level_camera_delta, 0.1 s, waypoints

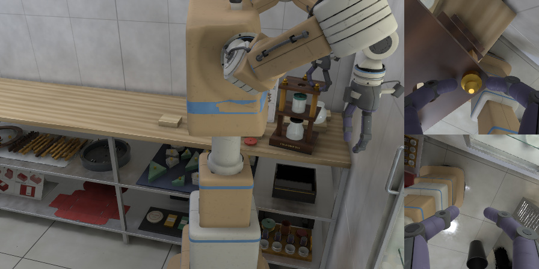R 345 418 704, 0 100 0, 4 0 -100, 33, tips 0 -25 146, 0 24 147. L 464 552 1347, 0 100 0, 40 0 -92, 34, tips 0 25 130, 0 -25 131. Base. Camera 838, 0 49 87, 100 0 0

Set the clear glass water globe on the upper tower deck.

R500500500500500499501t500499500i500500500 L500470500500501500499t500501500i500500500 B501500499
